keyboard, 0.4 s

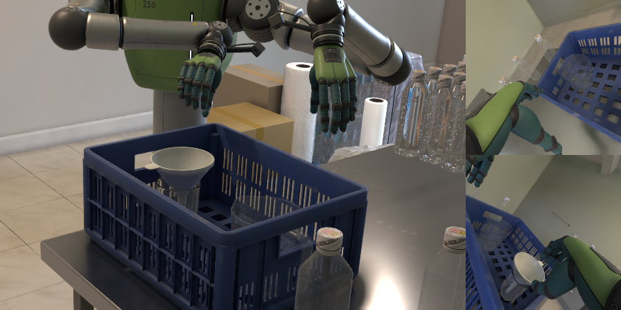R -37 443 1475, -9 85 -51, -15 -52 -84, 44, tips 15 17 125, 21 76 125, 4 76 125, -12 77 122, -28 79 109. L 195 412 1348, 0 100 0, -13 0 99, 96, tips 15 12 123, 21 -106 124, 4 -106 125, -13 -107 122, -28 -104 102. Camera 692, 2 35 94, 100 -6 0

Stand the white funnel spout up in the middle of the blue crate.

R> a1 f9 s5
